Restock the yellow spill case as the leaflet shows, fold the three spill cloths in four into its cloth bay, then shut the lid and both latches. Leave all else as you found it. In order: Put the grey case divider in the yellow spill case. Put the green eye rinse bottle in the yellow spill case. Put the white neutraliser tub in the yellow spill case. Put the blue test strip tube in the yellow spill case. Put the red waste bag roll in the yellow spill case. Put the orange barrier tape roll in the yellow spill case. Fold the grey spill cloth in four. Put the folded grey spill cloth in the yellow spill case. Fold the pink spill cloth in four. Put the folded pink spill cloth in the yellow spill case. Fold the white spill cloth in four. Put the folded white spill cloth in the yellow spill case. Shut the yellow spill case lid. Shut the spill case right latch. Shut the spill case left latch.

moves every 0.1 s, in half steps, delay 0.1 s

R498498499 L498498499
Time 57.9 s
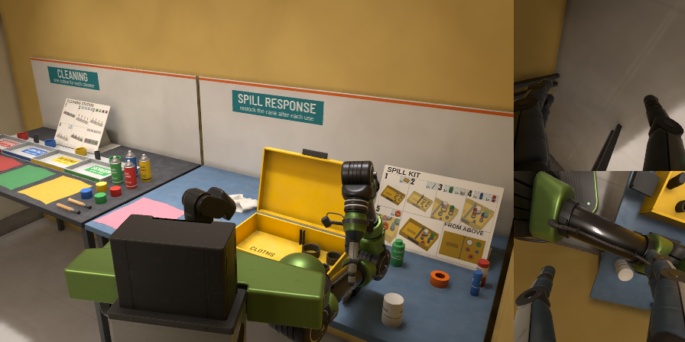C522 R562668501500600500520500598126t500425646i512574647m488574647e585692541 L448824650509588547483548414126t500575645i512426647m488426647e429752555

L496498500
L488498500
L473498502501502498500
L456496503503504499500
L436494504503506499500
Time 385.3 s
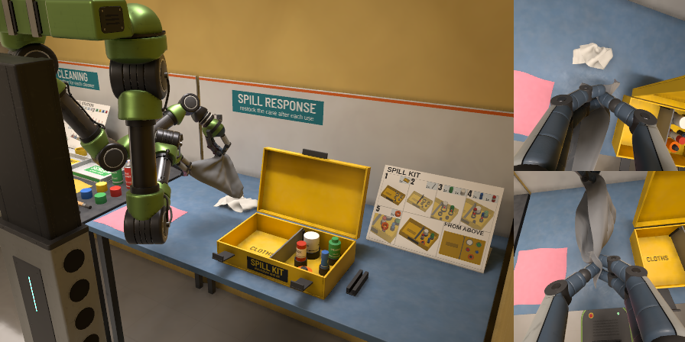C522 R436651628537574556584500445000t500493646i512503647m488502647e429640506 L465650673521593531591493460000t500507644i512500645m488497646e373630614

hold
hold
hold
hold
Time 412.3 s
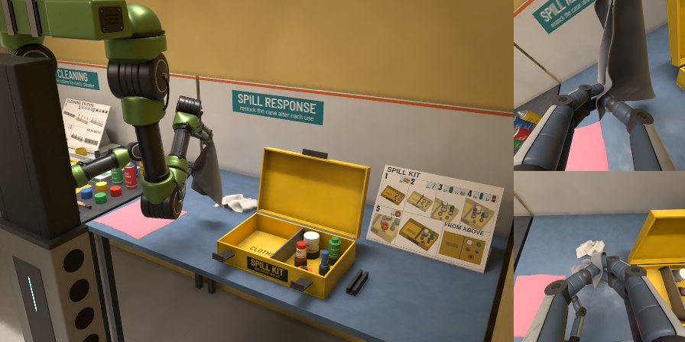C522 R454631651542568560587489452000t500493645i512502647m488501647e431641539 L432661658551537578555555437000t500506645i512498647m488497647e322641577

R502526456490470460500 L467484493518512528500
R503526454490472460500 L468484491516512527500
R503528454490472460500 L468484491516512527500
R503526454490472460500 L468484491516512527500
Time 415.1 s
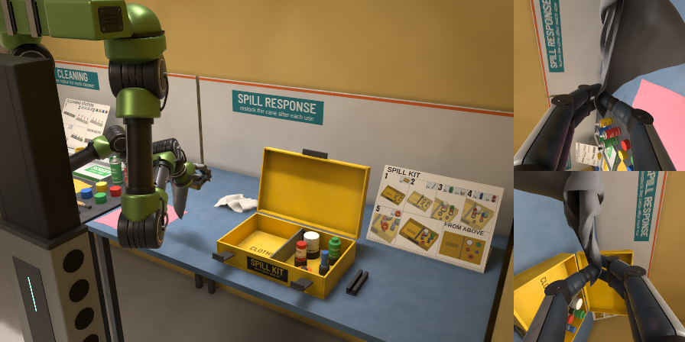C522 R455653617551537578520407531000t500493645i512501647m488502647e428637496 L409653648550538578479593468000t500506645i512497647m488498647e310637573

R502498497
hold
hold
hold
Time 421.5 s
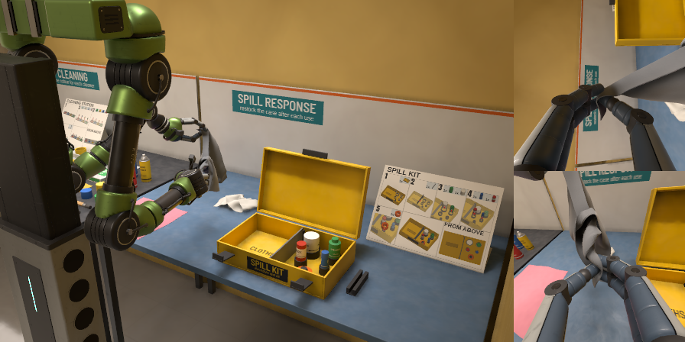C522 R451658625530534589595499468000t500493645i512502647m488501647e411634493 L449623661588514545487599494000t500506645i512498647m488498647e343642592

hold
hold
hold
hold
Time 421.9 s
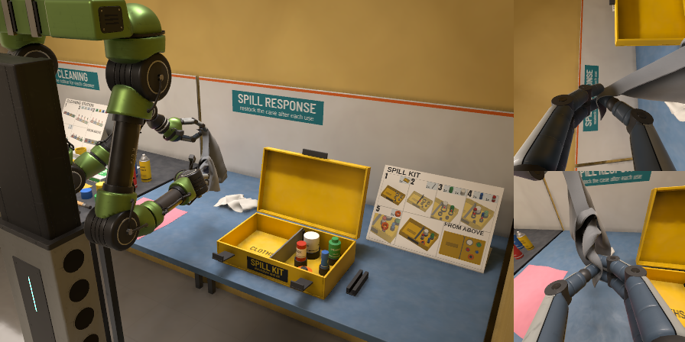C522 R451658625530534589595499468000t500493645i512502647m488501647e411634493 L449623661588514545487599494000t500506645i512498647m488498647e343642592

hold
Rt500521488m500483491
Rt500513492i500490494m500491494
Rt500496498i500508498m500508499
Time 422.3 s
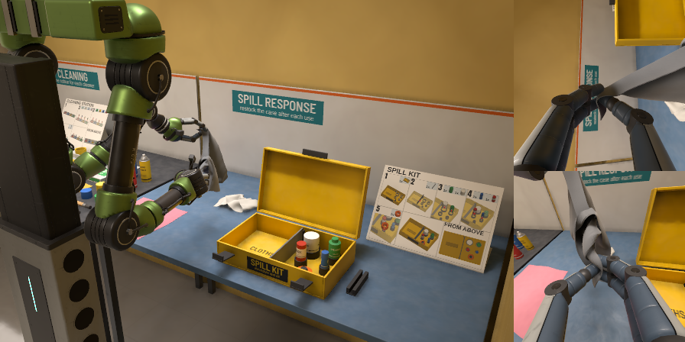C522 R451658625530534589595499468000t500493645i512502647m488501647e411634493 L449623661588514545487599494000t500506645i512498647m488498647e343642592

Rt500483500i500518500m500518500
Rt500480501i500517500m500518500
Rt500482502i500519501m500521501
Rt500493500i500511500m500512500
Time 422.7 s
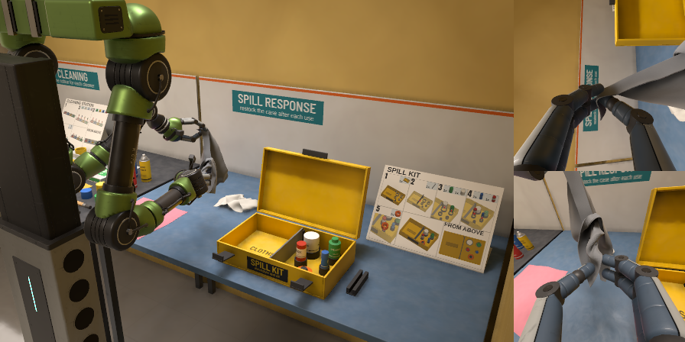C522 R451658625530534589595499468021t500478645i512517646m488516646e411634493 L449623661588514545487599494000t500506645i512498647m488498647e343642592

Rt500499500i500506500m500506500
Rm500501500
hold
hold
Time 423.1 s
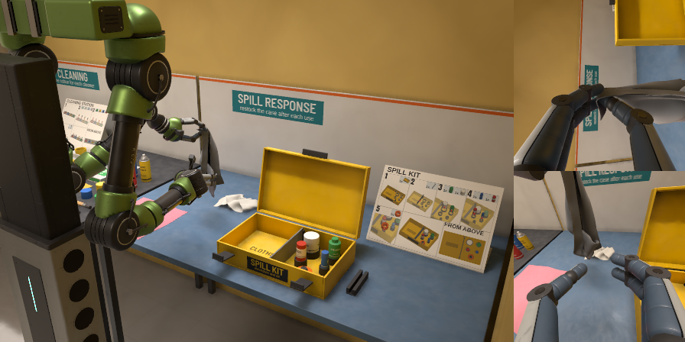C522 R451658625530534589595499468033t500474645i512525647m488525646e411634493 L449623661588514545487599494000t500506645i512498647m488498647e343642592

hold
hold
hold
hold
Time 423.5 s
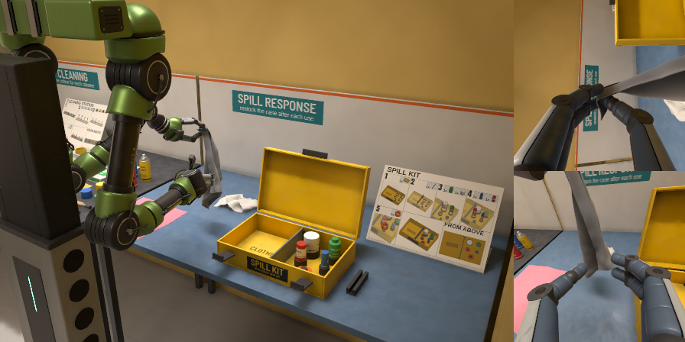C522 R451658625530534589595499468033t500474645i512525647m488524646e411634493 L449623661588514545487599494000t500506645i512498647m488498647e343642592

hold
hold
hold
hold
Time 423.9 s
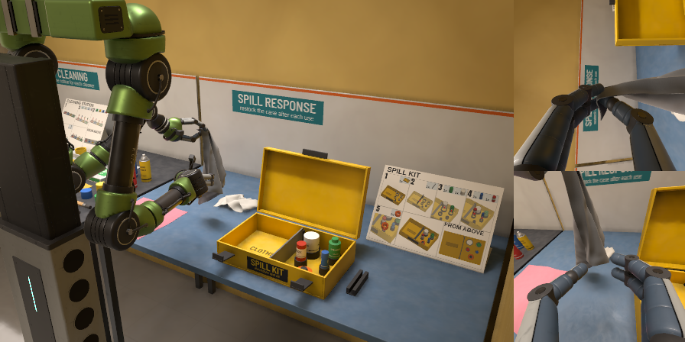C522 R451658625530534589595499468033t500474645i512525647m488524646e411634493 L449623661588514545487599494000t500506645i512498647m488498647e343642592

hold
hold
hold
hold
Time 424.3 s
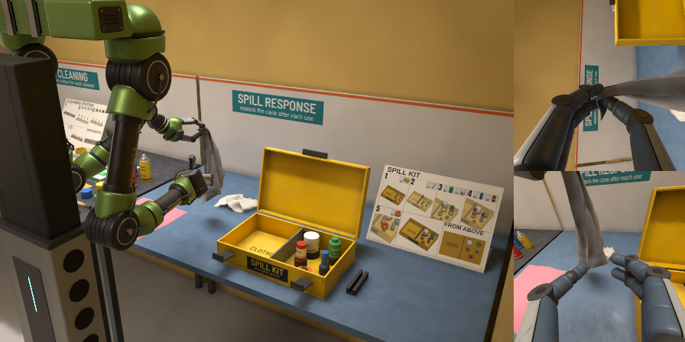C522 R451658625530534589595499468033t500474645i512525647m488524646e411634493 L449623661588514545487599494000t500506645i512498647m488498647e343642592

hold
hold
hold
hold
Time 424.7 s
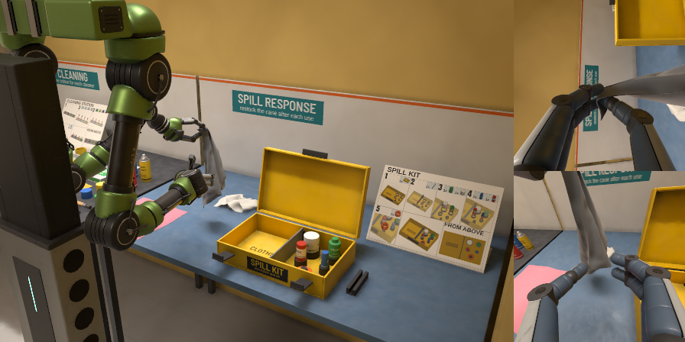C522 R451658625530534589595499468033t500474645i512525647m488524646e411634493 L449623661588514545487599494000t500506645i512498647m488498647e343642592

hold
hold
hold
hold
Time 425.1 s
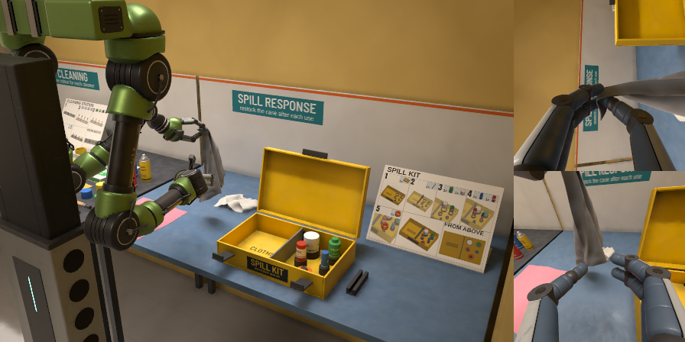C522 R451658625530534589595499468033t500474645i512525647m488524646e411634493 L449623661588514545487599494000t500506645i512498647m488498647e343642592

hold
hold
hold
hold
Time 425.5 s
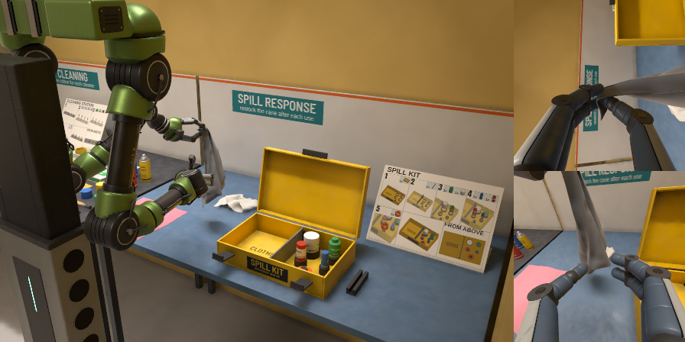C522 R451658625530534589595499468033t500474645i512525647m488524646e411634493 L449623661588514545487599494000t500506645i512498647m488498647e343642592

hold
hold
hold
hold
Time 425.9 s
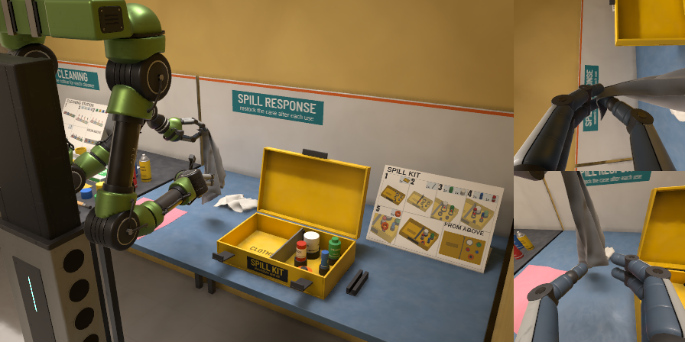C522 R451658625530534589595499468033t500474645i512525647m488524646e411634493 L449623661588514545487599494000t500506645i512498647m488498647e343642592

hold
hold
hold
hold
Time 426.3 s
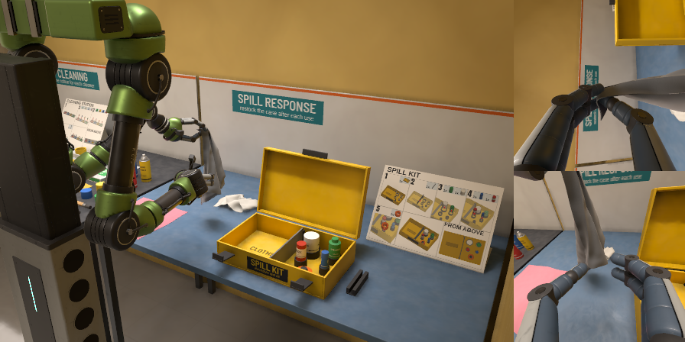C522 R451658625530534589595499468033t500474645i512525647m488524646e411634493 L449623661588514545487599494000t500506645i512498647m488498647e343642592

hold
hold
hold
hold
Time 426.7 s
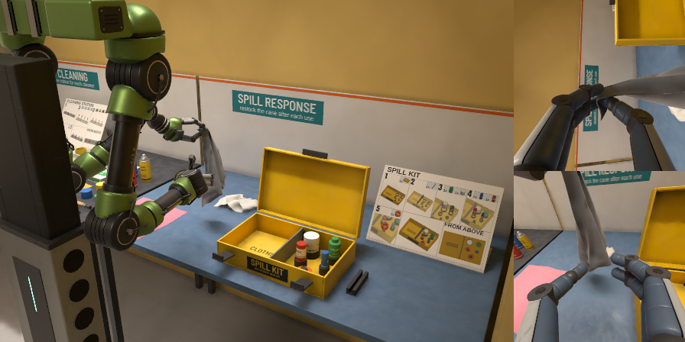C522 R451658625530534589595499468033t500474645i512525647m488524646e411634493 L449623661588514545487599494000t500506645i512498647m488498647e343642592

hold
hold
hold
hold
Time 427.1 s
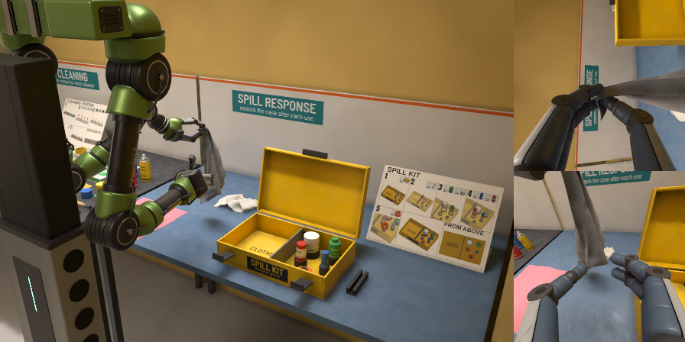C522 R451658625530534589595499468033t500474645i512525647m488524646e411634493 L449623661588514545487599494000t500506645i512498647m488498647e343642592

hold
hold
hold
hold
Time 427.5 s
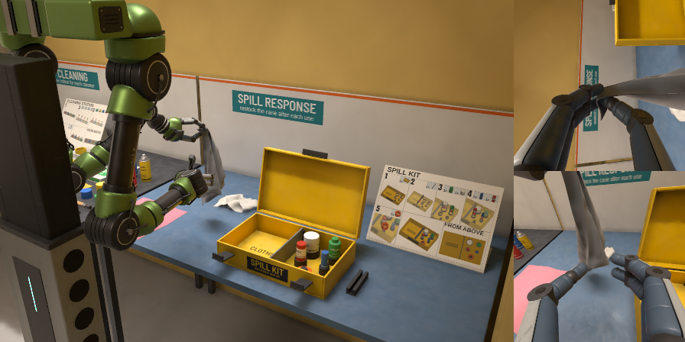C522 R451658625530534589595499468033t500474645i512525647m488524646e411634493 L449623661588514545487599494000t500506645i512498647m488498647e343642592

hold
hold
hold
hold
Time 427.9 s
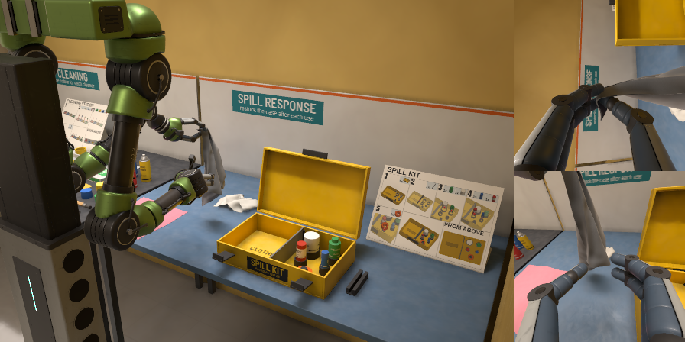C522 R451658625530534589595499468033t500474645i512525647m488524646e411634493 L449623661588514545487599494000t500506645i512498647m488498647e343642592

hold
hold
hold
hold
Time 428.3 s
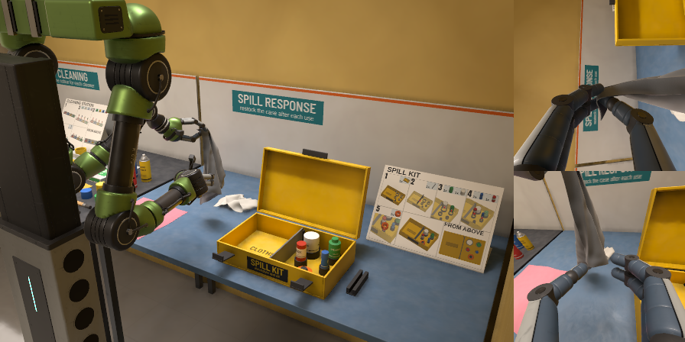C522 R451658625530534589595499468033t500474645i512525647m488524646e411634493 L449623661588514545487599494000t500506645i512498647m488498647e343642592

hold
hold
hold
hold
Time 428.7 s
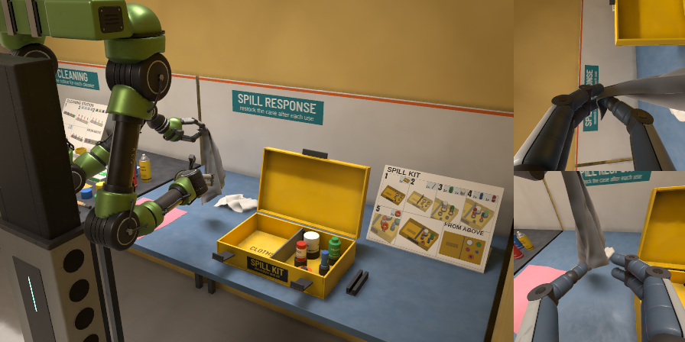C522 R451658625530534589595499468033t500474645i512525647m488524646e411634493 L449623661588514545487599494000t500506645i512498647m488498647e343642592

hold
hold
hold
hold
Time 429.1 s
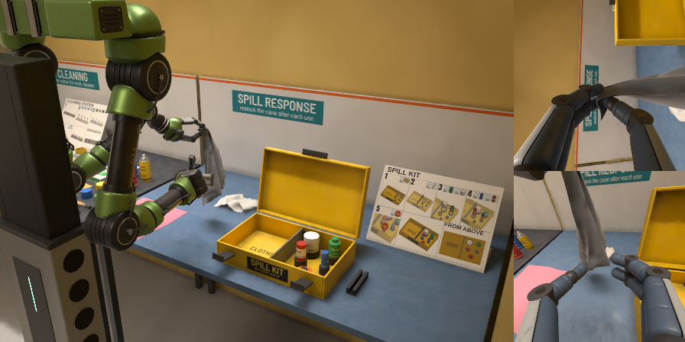C522 R451658625530534589595499468033t500474645i512525647m488524646e411634493 L449623661588514545487599494000t500506645i512498647m488498647e343642592

hold
hold
hold
hold
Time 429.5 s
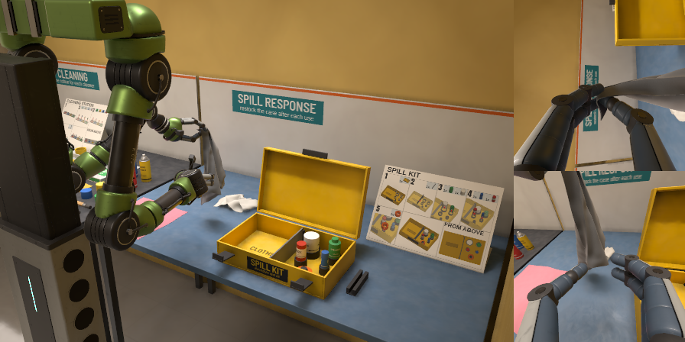C522 R451658625530534589595499468033t500474645i512525647m488524646e411634493 L449623661588514545487599494000t500506645i512498647m488498647e343642592

hold
hold
hold
hold
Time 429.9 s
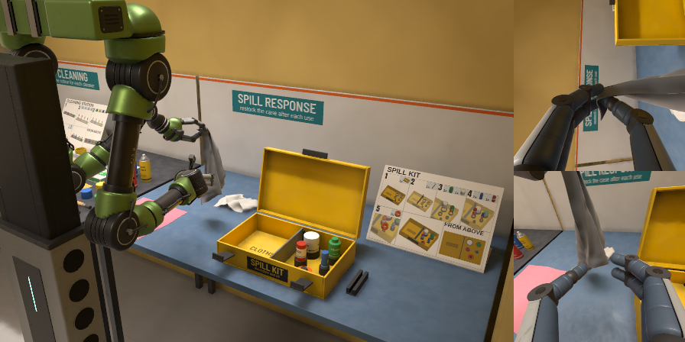C522 R451658625530534589595499468033t500474645i512525647m488524646e411634493 L449623661588514545487599494000t500506645i512498647m488498647e343642592

hold
L497498498498498499500
L498498499496496500500
L498498499492490497500
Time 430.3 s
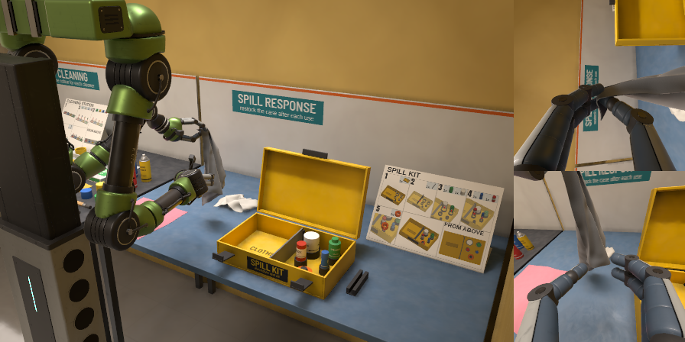C522 R451658625530534589595499468033t500474645i512525647m488524646e411634493 L449623661588514545488599493000t500506645i512498647m488498647e343642592

L499498497488486497500
L499498497482480495500
L499498497474476496500
L499498497468472494500
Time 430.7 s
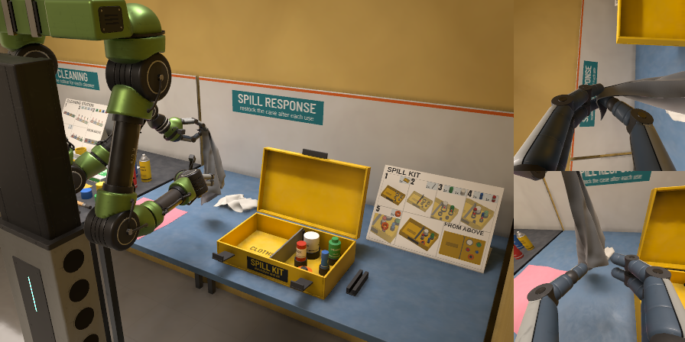C522 R451658625530534589595499468033t500474645i512525647m488524646e411634493 L449623661585516551490598485000t500506645i512498647m488498647e345642593

L501498498467468493500
L501496498464466494500
L502496497464466494500
L502496497462466493500
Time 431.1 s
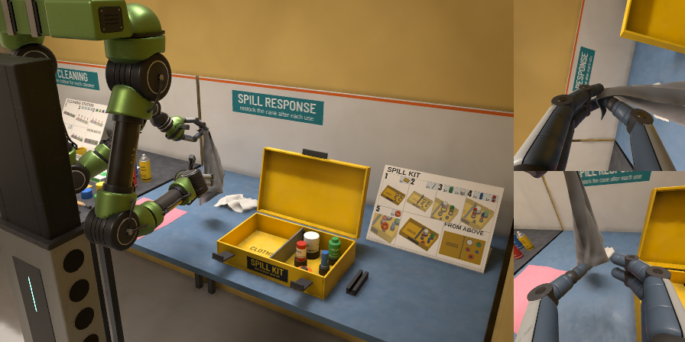C522 R451658625530534589595499468033t500474645i512525647m488524646e411634493 L450623661576524561497594467000t500506645i512498647m488498647e348641594

L501496498462466493500
L501498498462466493500
L501496498464464494500
L501496498464464494500
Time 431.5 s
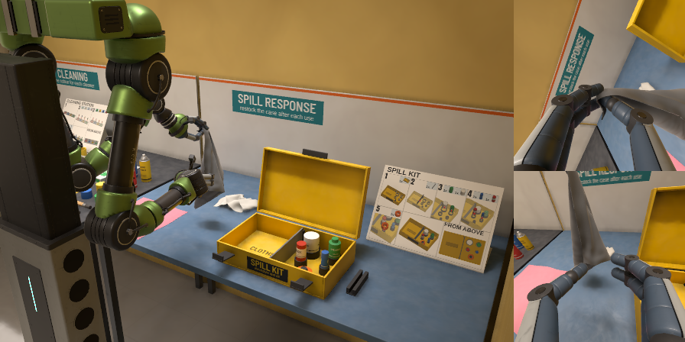C522 R451658625530534589595499468033t500474645i512525647m488524646e411634493 L450623661565534568509585449000t500505645i512498647m488498647e353640597

L503496499464464494500
L503496499462466493500
L502496501463466491500
L500496500463466491500
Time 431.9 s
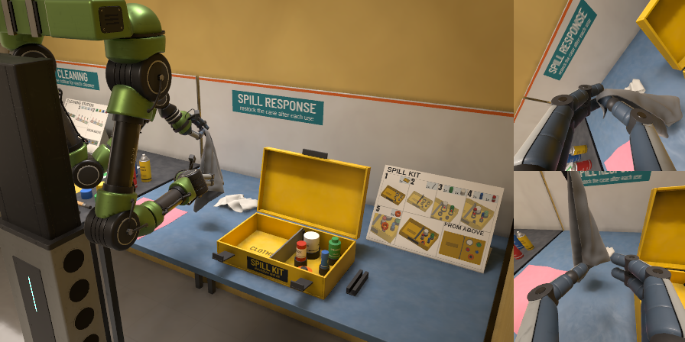C522 R451658625530534589595499468033t500474645i512525647m488524646e411634493 L450623662553546571523573436000t500505645i512497647m488498647e359638600

L500494500463464491500
L500494500464464489500
L500494500464464489500
L500496500465464488500
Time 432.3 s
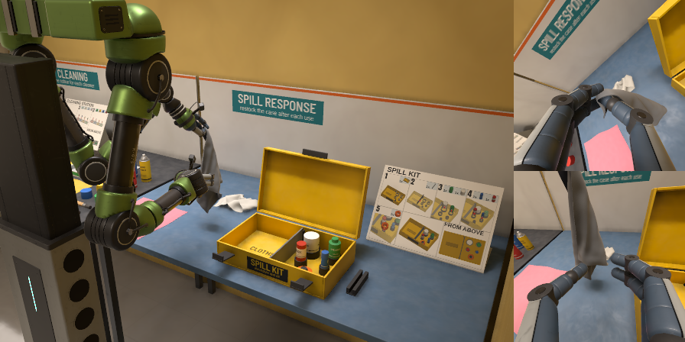C522 R451658625530534589595499468033t500474645i512525647m488524646e411634493 L450623662542557570539559429000t500505645i512497647m488498647e364636603

L500494500465464488500
L502494501465464488500
L502494501464466487500
L501496503464466487500
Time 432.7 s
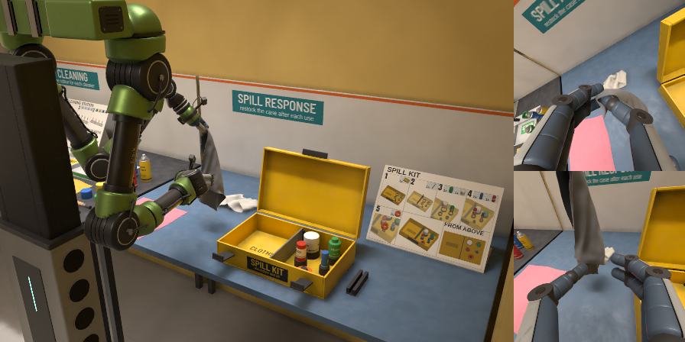C522 R451658625530534589595499468033t500474645i512525647m488524646e411634493 L451622662533568566556542429000t500505645i512497647m488498647e368635605

L499494502465466485500
L499494502466464486500
L499494502465464488500
L500494500465464488500
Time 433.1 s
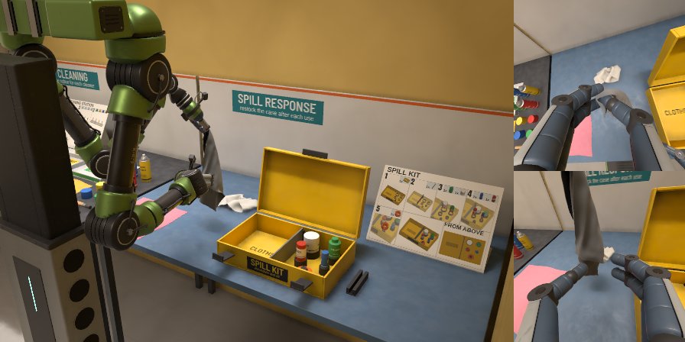C522 R451658625530534589595499468033t500474645i512525647m488524646e411634493 L451622662527577558572524434000t500505645i512497647m488498647e370633608

L501496503465464488500
L499496502465464488500
L499496502465464488500
L499494502468466487500
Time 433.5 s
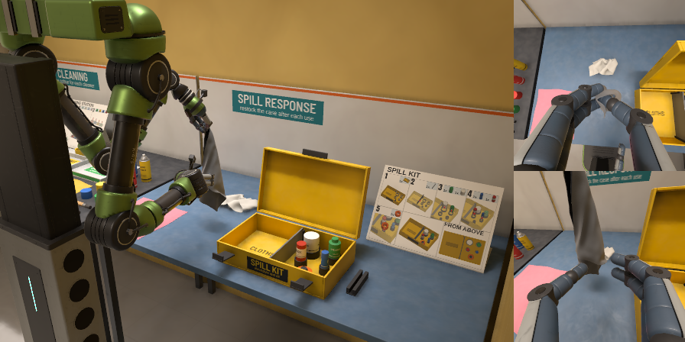C522 R451658625530534589595499468033t500474645i512525647m488524646e411634493 L451622663522586547584508447000t500505645i512497647m488499647e372632611

L499496502470470488500
L499496502474474488500
L499496502478478491500
L497496501483484494500
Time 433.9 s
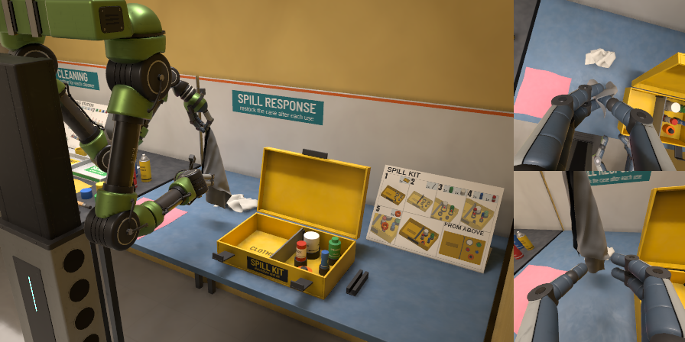C522 R451658625530534589595499468033t500474645i512525647m488524646e411634493 L451621663521591536592495461000t500505645i512497647m488499647e373631613

L498498499489488495500
L498498499
hold
hold
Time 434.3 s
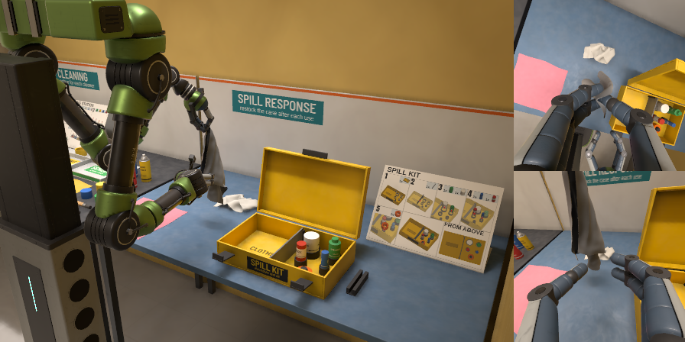C522 R451658625530534589595499468033t500474645i512525647m488524646e411634493 L451621663521593532594490467000t500505645i512497647m488499647e373630614

hold
hold
hold
L496498500
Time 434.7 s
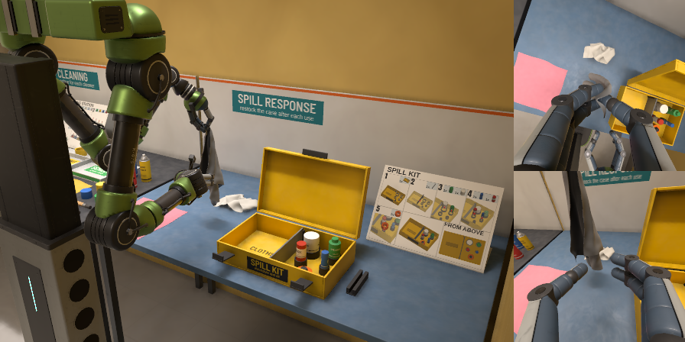C522 R451658625530534589595499468033t500474645i512525647m488524646e411634493 L451621663521593532594490467000t500505645i512497647m488499647e373630614

hold
hold
hold
hold
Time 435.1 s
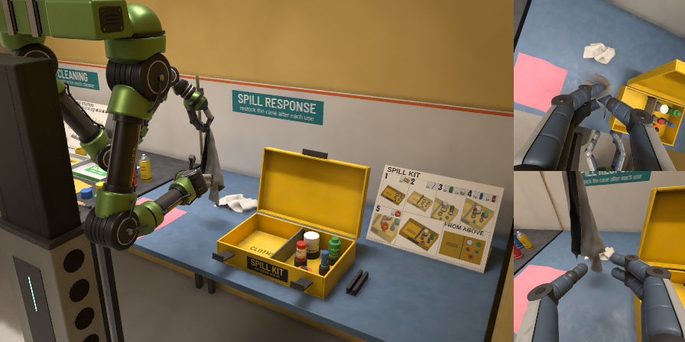C522 R451658625530534589595499468033t500474645i512525647m488524646e411634493 L451621663521593532594490467000t500505645i512497647m488499647e373630614

hold
hold
hold
hold
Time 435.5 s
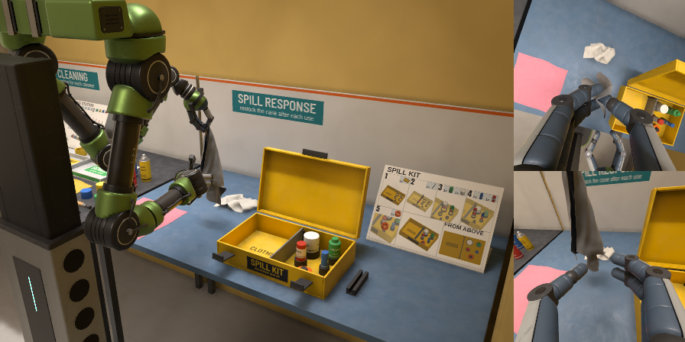C522 R451658625530534589595499468033t500474645i512525647m488524646e411634493 L451621663521593532594490467000t500505645i512497647m488499647e373630614

hold
hold
hold
hold
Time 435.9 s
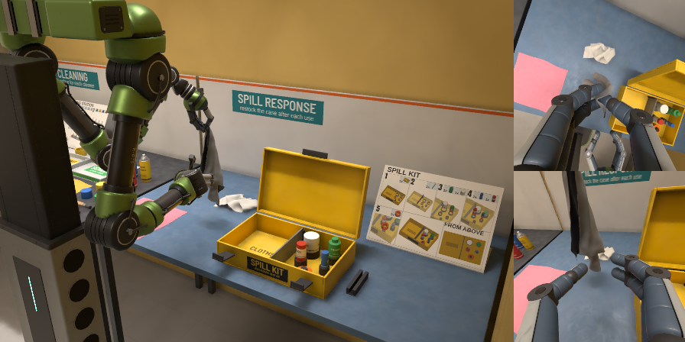C522 R451658625530534589595499468033t500474645i512525647m488524646e411634493 L451621663521593532594490467000t500505645i512497647m488499647e373630614

hold
hold
hold
hold
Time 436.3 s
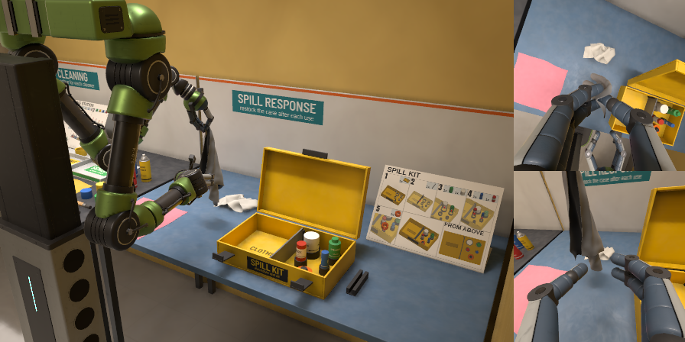C522 R451658625530534589595499468033t500474645i512525647m488524646e411634493 L451621663521593532594490467000t500505645i512497647m488499647e373630614

hold
hold
hold
hold
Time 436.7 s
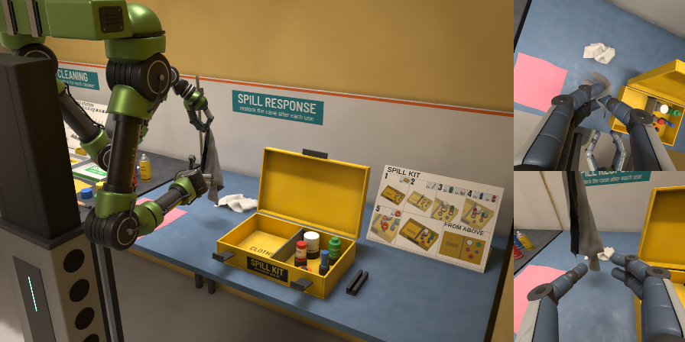C522 R451658625530534589595499468033t500474645i512525647m488524646e411634493 L451621663521593532594490467000t500505645i512497647m488499647e373630614

hold
hold
hold
hold
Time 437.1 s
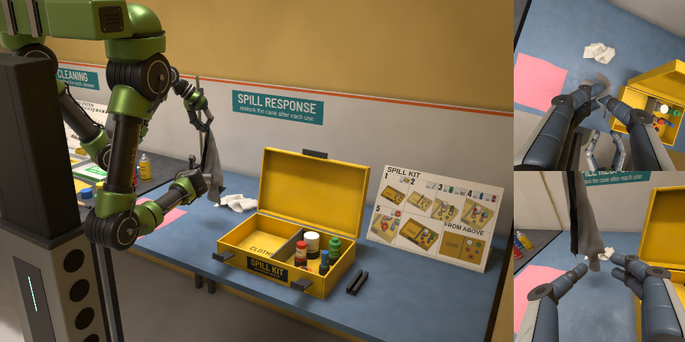C522 R451658625530534589595499468033t500474645i512525647m488524646e411634493 L451621663521593532594490467000t500505645i512497647m488499647e373630614

hold
hold
hold
hold
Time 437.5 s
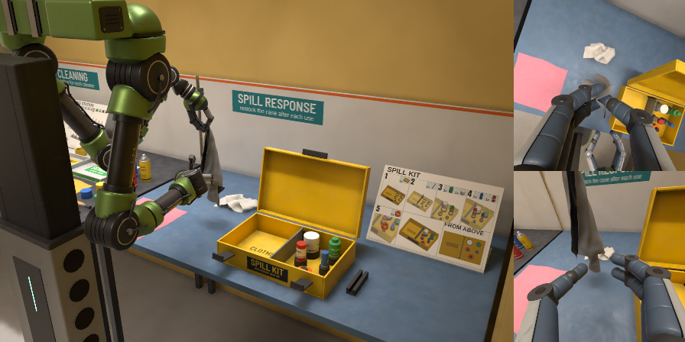C522 R451658625530534589595499468033t500474645i512525647m488524646e411634493 L451621663521593532594490467000t500505645i512497647m488499647e373630614

hold
hold
hold
hold
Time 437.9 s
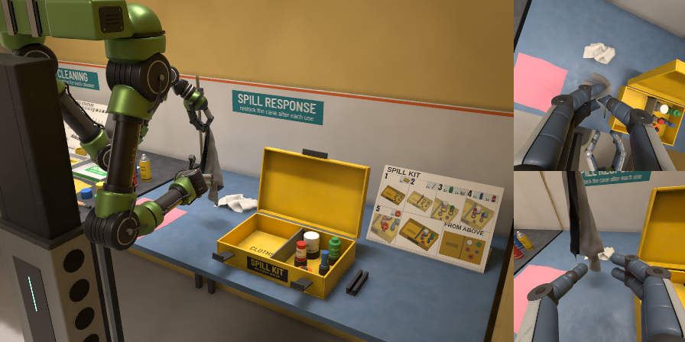C522 R451658625530534589595499468033t500474645i512525647m488524646e411634493 L451621663521593532594490467000t500505645i512497647m488499647e373630614

hold
hold
hold
hold
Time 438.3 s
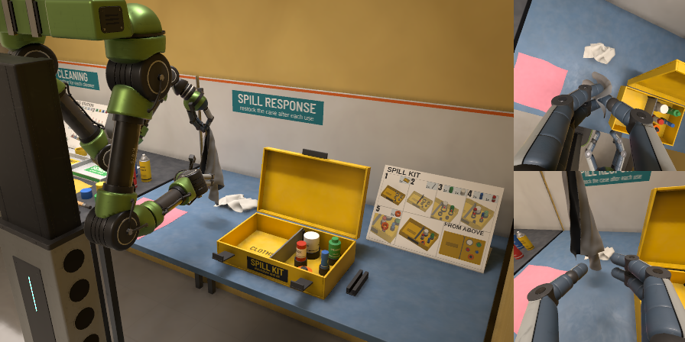C522 R451658625530534589595499468033t500474645i512525647m488524646e411634493 L451621663521593532594490467000t500505645i512497647m488499647e373630614

hold
hold
hold
hold
